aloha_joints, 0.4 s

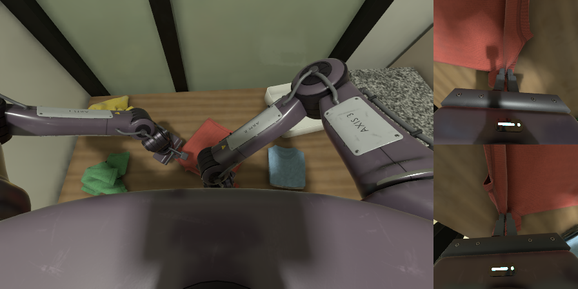R joints 78 0 -128 108 -65 -29 143, 268 -26 29, 15 -9 -98, 82 -55 18, 4. L joints 76 46 -120 106 -43 -23 19, 401 174 29, 15 -10 -98, -82 54 -18, 5. Torso joints 812. Base. Head 0 64. Camera 117 2 721, 43 0 -90, 0 -100 0
[1.333, 0.807, -2.088, 1.851, -0.756, -0.399, 0.329, 0.05, 1.361, -0.009, -2.239, 1.879, -1.133, -0.512, 2.494, 0.03, 0.812, 0.000, 0.000, 0.000, 0.002, 1.118]

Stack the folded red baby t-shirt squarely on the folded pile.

[1.333, 0.807, -2.086, 1.849, -0.758, -0.397, 0.329, 0.22, 1.361, -0.008, -2.239, 1.876, -1.133, -0.509, 2.491, 0.21, 0.812, 0.000, 0.000, 0.000, 0.002, 1.118]
